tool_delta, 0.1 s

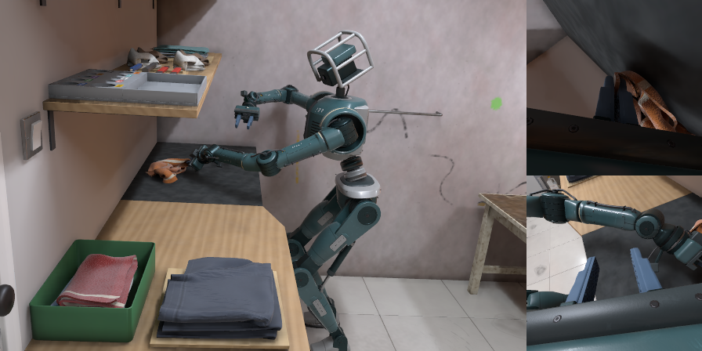R -61 483 2192, -16 42 -89, -99 0 17, 42. L -292 669 2193, -56 44 70, -37 63 -69, 3. Base. Camera 1516, 2 31 95, 100 -6 0

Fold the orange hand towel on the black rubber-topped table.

R500500500 L491488481497507509497 B500500500
